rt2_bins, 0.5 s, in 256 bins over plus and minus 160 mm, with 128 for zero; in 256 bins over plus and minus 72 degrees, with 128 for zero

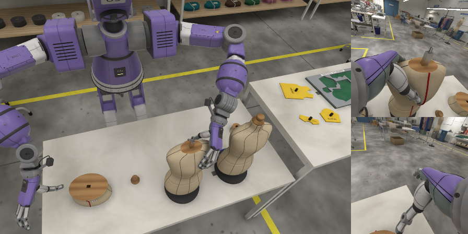R 534 -368 903, 29 31 -91, 73 -68 0, 96, tips 15 -33 110, 21 126 110, 4 127 112, -13 127 108. L 539 198 1034, 1 -70 -71, -100 -2 1, 96, tips 15 12 123, 21 -103 125, 4 -105 125, -12 -103 122. Base. Camera 911 -66 1788, -58 25 -78, 32 95 7

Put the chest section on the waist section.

0 128 128 128 128 128 128 0 128 128 128 128 128 128 128 128 128 128 128 128 128 129 128 128 128 128 0 128 158 125 129 113 125 127 116 127 127 121 127 128 128 128
